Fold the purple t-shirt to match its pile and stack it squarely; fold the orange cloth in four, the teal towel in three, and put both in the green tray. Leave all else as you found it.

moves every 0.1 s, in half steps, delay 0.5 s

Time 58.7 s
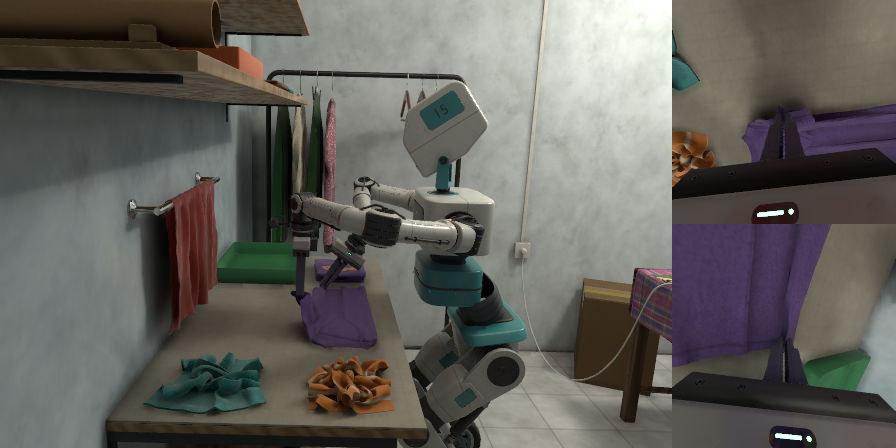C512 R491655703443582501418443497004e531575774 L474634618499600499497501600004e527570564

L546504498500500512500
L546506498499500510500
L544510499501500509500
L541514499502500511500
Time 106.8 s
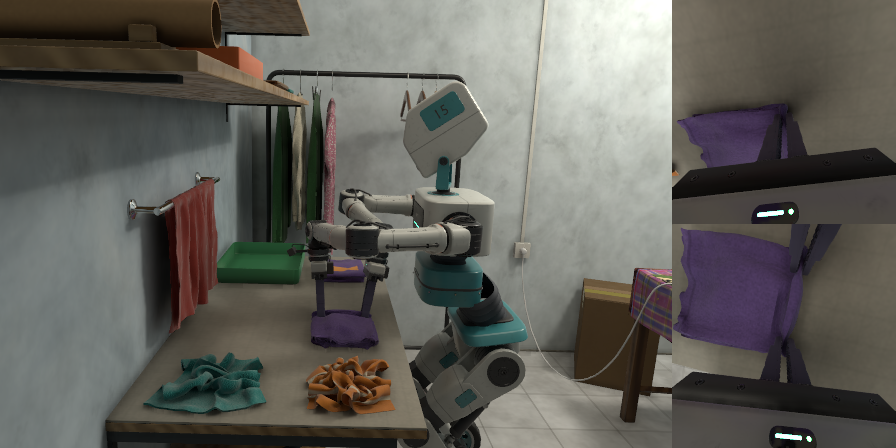C512 R526658639483598486494513599009e515580719 L492658639506599487498513599009e518583580

hold
hold
R499508498 L500506493
R500502496 L499500491
R499492494502500499500 L499492491502500499500
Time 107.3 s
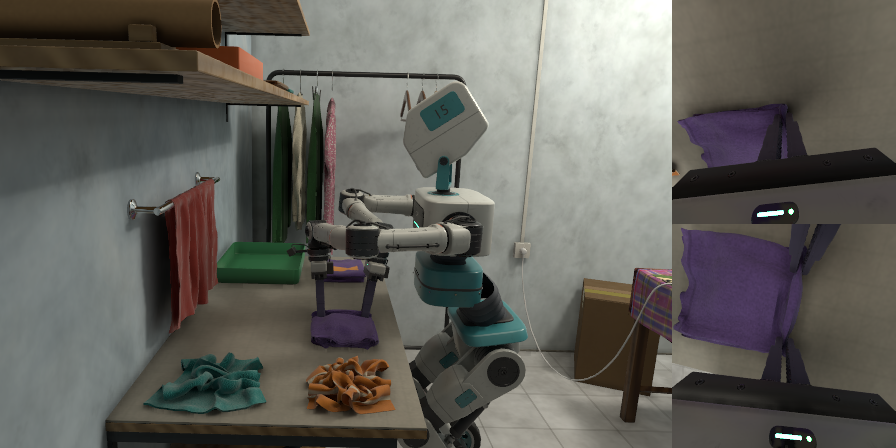C512 R526657639483598486494513599008e515580719 L492658639507599487498513599009e518583580

R497482495504502500500 L501478490
R500470496504502500500 L499466491504500500500
R500454496504502500500 L499454494507500500500
R500444496506504499500 L500444496507500500500
R501442497507504500500 L501440497506502499500
R500440500507502500500 L501438497506502499500
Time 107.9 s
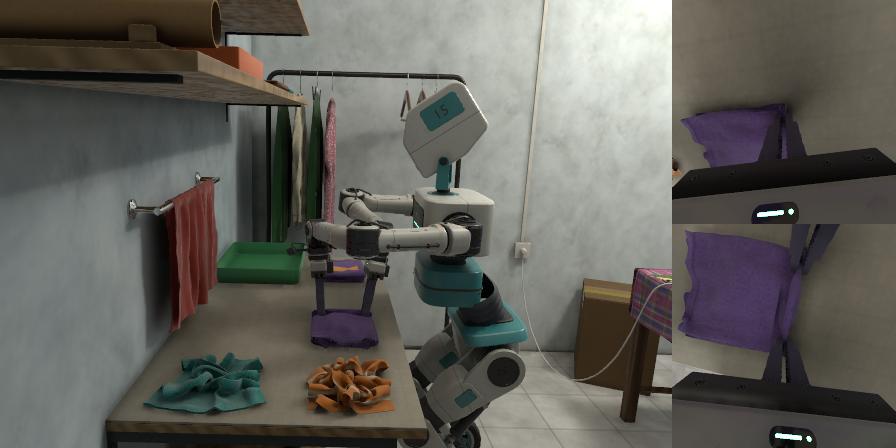C512 R526655638483598488495512599007e515579718 L492655637507599488498513599007e519581578

R499438503512502500500 L500438500512498500500
R499434505516502500500 L498434504514496501500
R500432507517500501500 L497432507516496500500
R498430513516500500500 L497428511516496500500
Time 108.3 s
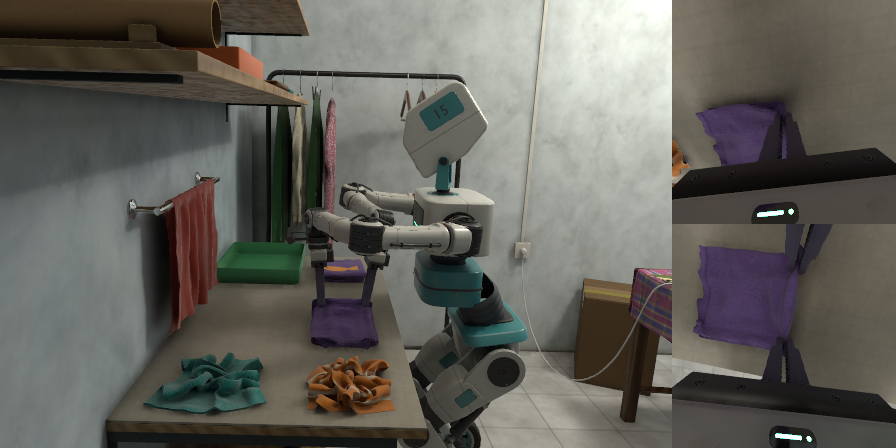C512 R526644637483598492497507600007e517573715 L492644637507599493499507600007e521577574

R496430516516498500500e524438486 L498430513516496500500
R495432519517498501500e533420489 L495432515517496501500
R496436521517500501500e536426490 L496438516517494501500
R496442524517500501500e534440491 L495442519516494500500
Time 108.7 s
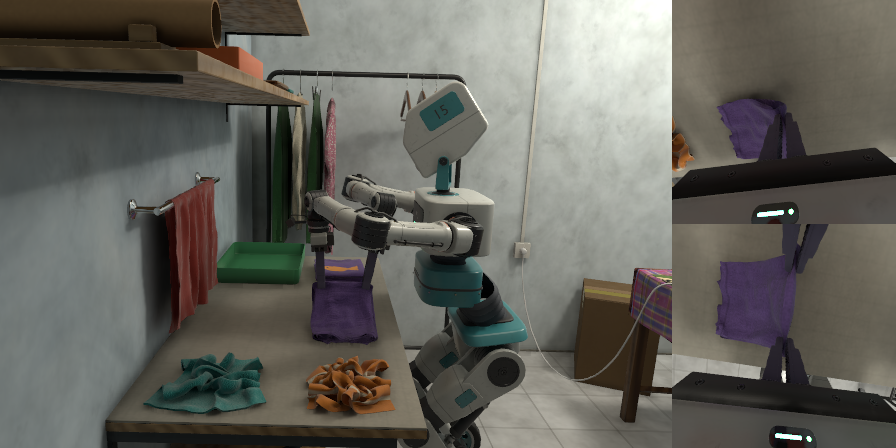C512 R525630638483598502498497600007e519564710 L492629637507600503497497600007e523572570

R493450527517500501500e534448494 L494450520516494500500
R494456529517498501500e535452495 L494456525517494501500
R493458535517498501500e532454499 L493458527518494503500
R491460540517498501500e533456504 L492460533517494501500
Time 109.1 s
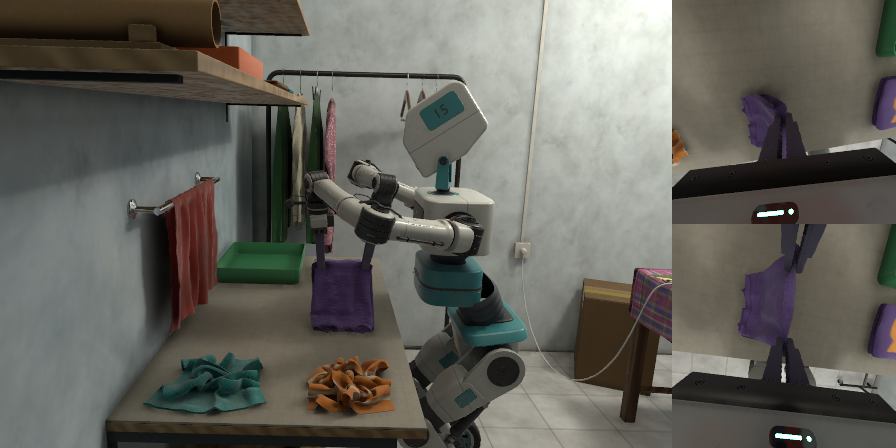C512 R525615642482597514497485599007e526549707 L491614640506599516494485599007e525568568

R490464546517498501500e536454509 L491464540517492501500
R489466551518496503500e540452513 L490468546518492503500
R488468554518496503500e542454515 L489468548516494504500
R487474557517498501500e534464517 L489474551515494502500
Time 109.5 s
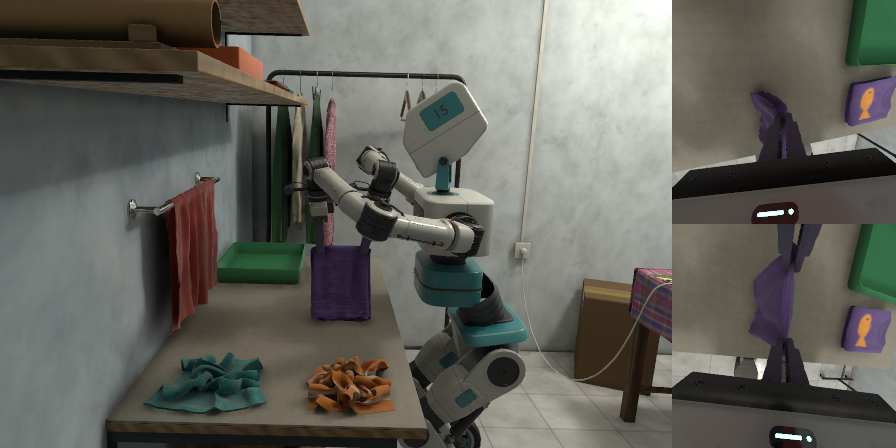C512 R523604649481595526496473596007e533539706 L490604645504596528490472596007e526566568

R488480554514498501500e527472518 L489480548515494502500
R491484547513498502500e526476517 L490486541513494502500
R494488536510500501500e517484513 L494490532510496501500
R494492525507500500500 L495494522507498500500
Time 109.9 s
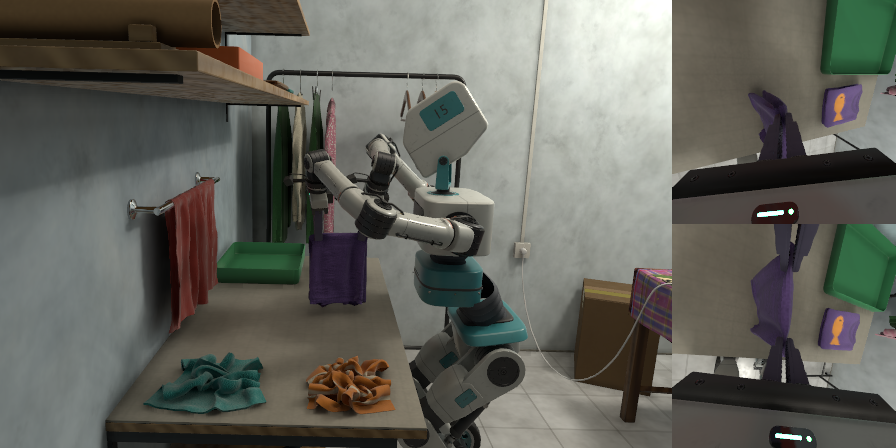C512 R521597659479590538495461592007e541529709 L488597655501592540485460591007e525565570

R497498514 L496498512
R499500505503500501500
hold
hold
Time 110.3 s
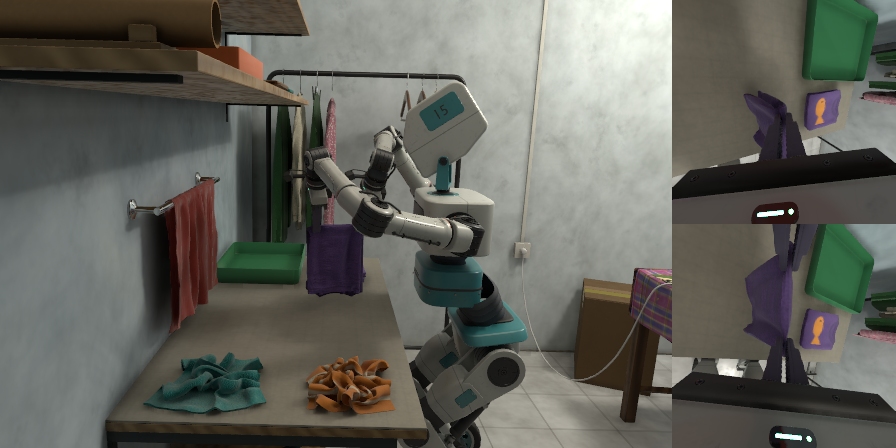C512 R519593669478587545494453588007e546524712 L486593663498588548482453586007e524565573

hold
hold
hold
B500500493
